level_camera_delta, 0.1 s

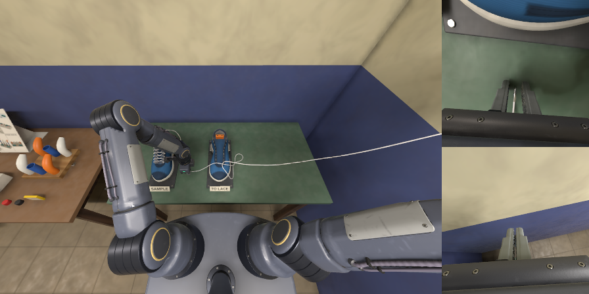R 634 170 231, 64 77 -9, -14 0 -99, 3. L -190 789 397, 0 100 0, -2 0 100, 20. Base. Head 0 54. Camera 803, 0 81 59, 100 0 0

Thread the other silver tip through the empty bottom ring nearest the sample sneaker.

R500500500500500500497 L501500500 B500500500
